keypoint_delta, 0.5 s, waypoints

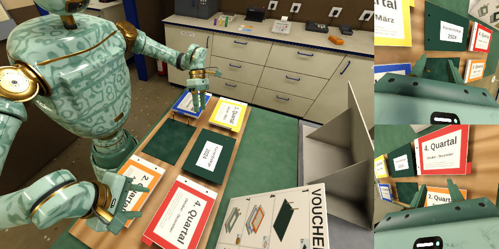R -117 471 171, 49 83 27, -24 43 -87, 50. L 62 471 558, 11 83 -54, -53 -41 -74, 50. Base. Camera 609, 1 72 70, 100 -2 0

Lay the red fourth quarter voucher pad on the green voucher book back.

R554518439491499509487504512 L488521314482498500478504499 B500500500
